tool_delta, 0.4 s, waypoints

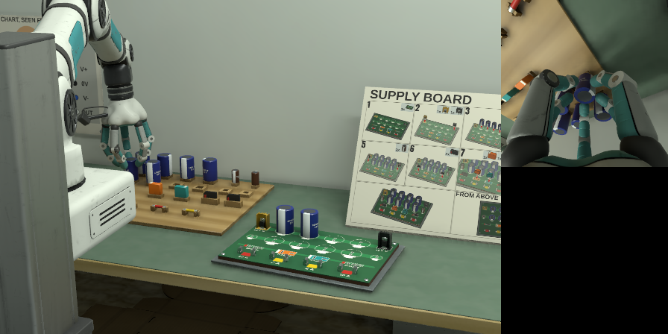R -293 541 1818, 9 100 -4, 37 1 93, 40, tips 0 -28 146, 27 -8 146, 16 23 146, -17 23 147, -27 -9 146. Base. Camera 607, 0 30 96, 100 1 0

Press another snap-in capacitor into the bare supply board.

R500500502500500500493t500505500i496501500m497496500r503496500l504501500 B500500500
